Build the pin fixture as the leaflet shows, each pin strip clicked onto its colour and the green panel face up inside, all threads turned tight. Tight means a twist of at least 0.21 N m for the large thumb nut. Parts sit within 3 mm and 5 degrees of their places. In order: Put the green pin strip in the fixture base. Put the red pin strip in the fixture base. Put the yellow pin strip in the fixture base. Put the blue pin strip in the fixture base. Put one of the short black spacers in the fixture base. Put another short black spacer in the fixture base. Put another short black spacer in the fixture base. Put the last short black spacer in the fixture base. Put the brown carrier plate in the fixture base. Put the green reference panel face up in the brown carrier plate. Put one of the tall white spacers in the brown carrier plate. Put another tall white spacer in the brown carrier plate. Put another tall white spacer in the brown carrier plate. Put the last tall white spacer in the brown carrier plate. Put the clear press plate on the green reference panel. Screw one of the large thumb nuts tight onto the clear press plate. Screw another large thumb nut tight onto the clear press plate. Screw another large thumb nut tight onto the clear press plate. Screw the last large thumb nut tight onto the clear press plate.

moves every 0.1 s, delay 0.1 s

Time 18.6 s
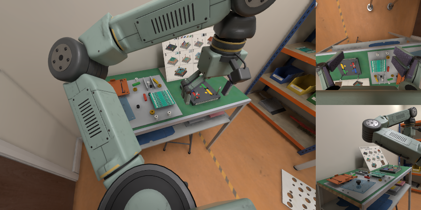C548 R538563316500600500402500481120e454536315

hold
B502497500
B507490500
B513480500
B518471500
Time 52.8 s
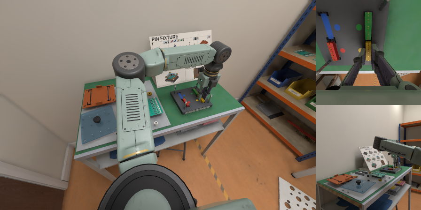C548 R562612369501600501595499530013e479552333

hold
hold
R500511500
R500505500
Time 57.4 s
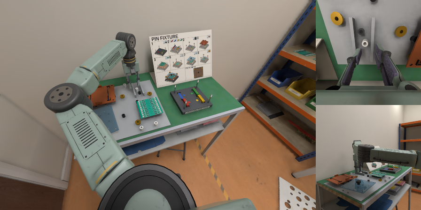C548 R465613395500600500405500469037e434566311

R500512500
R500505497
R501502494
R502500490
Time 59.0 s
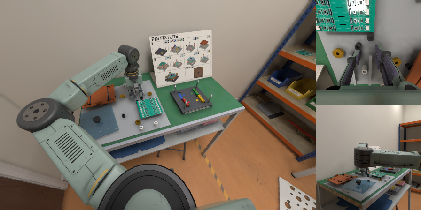C548 R470618375500600500405500469037e423568298

R500494501
R499488502
R499483501
R500482500
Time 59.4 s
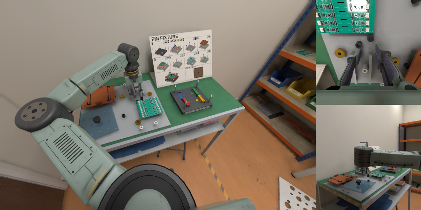C548 R470614375500600500405500469037e424566298

R500485500
R500492500
hold
hold
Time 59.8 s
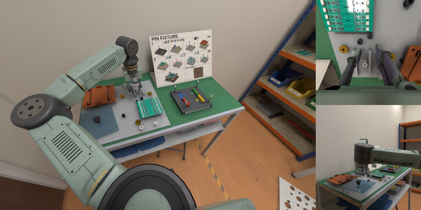C548 R470609375500600500405500469037e424564298

R496494498500496500488
R490487496500491500500e497487492
R481480493500483500500e495475484
R472478490500474500500
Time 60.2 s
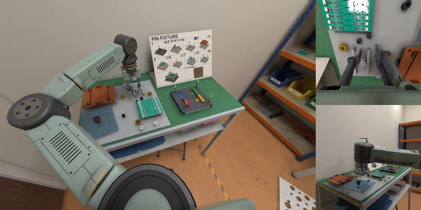C548 R467606374500600500408500461030e423559295

R461482486500464500500
R455490484500458500500
R451497482500454500500
R450500482500453500500
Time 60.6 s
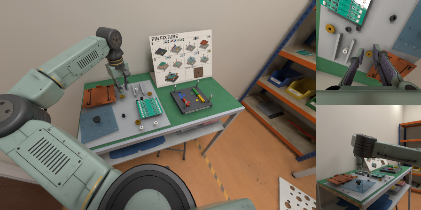C548 R451600368500600500440500420025e418553283

R449501482500453500500
R450502482500454500500
R458506484499461500500
R465509487499467500500
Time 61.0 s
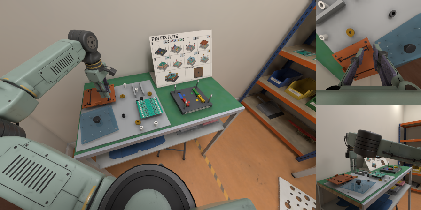C548 R431600360500600500502500400025e414552271

R477510492500478500500
R486509495500486500500
R494506498500494501500
R498502499500498501500
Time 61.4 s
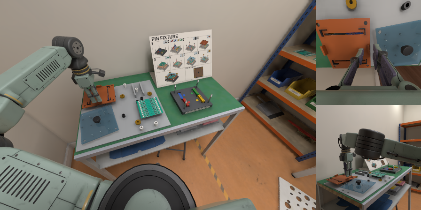C548 R422604357501600500531500405025e413553268

R500500500
hold
hold
R501503500
R501506500
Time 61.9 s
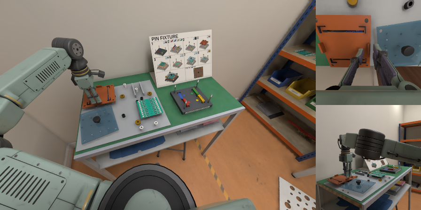C548 R422604357500600500531500405025e413553267

R501511500
R500514500
R500513500
R500509500
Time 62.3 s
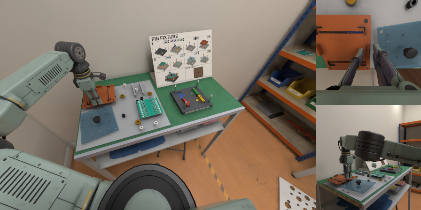C548 R422609357500600500531500405025e412555267

R500504500
hold
hold
hold
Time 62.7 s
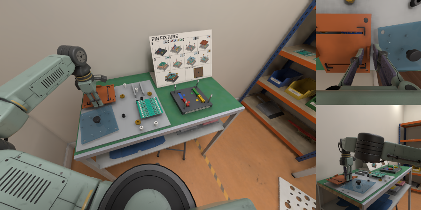C548 R422611357500600500531500405025e412556267

R500500500500500500475
hold
hold
hold
hold
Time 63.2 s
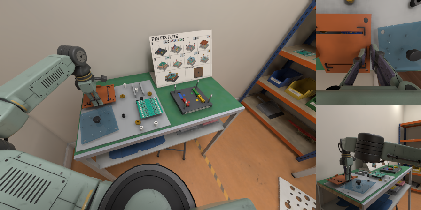C548 R422611357500600500531500405006e412556267

hold
hold
hold
R500497500
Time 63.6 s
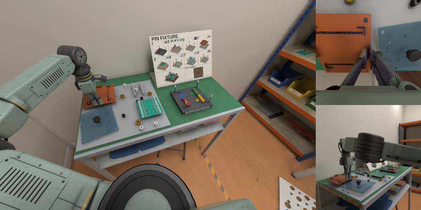C548 R422611357500600500531500405006e412556267

R500491500
R502481501
R506471503
R514470507
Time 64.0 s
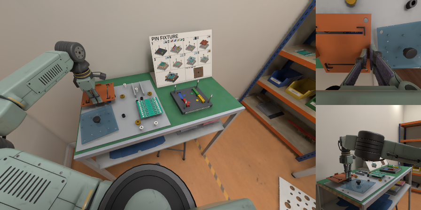C548 R423604357500600500531500405006e413553268

R524478512
R535489517
R545495522
R551498524
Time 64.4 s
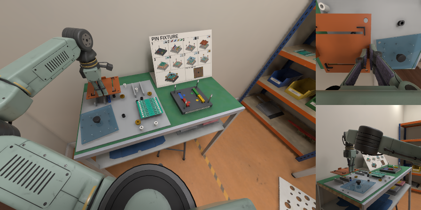C548 R436598364500600499531499405006e417549277

R555499526
R553502526
R553505526
R549511524
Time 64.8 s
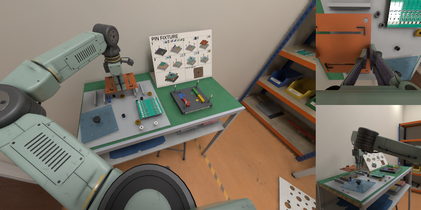C548 R458599375500600499531499405006e424548292

R541517519
R531519514
R521516510
R511510505
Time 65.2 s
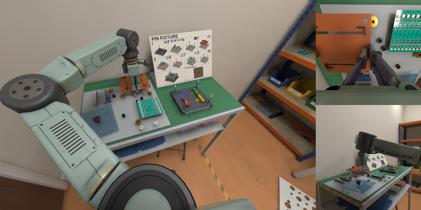C548 R472606381499600499531499405006e430550301

R504504502
hold
hold
hold
R499503500
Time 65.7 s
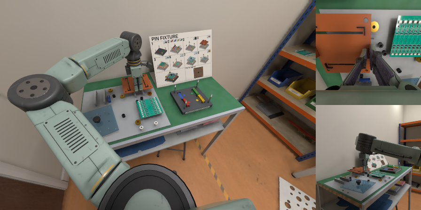C548 R473607381500600500531500405006e430551302

R499507500
R499509500
R500507500501500500500
R500504500
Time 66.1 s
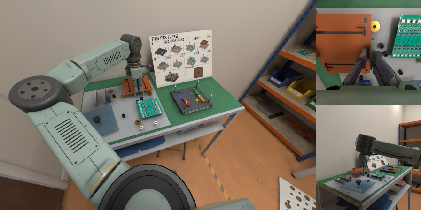C548 R473610382500600500531500405006e430553302

hold
hold
R500500500500500500540
R500499500500500500540
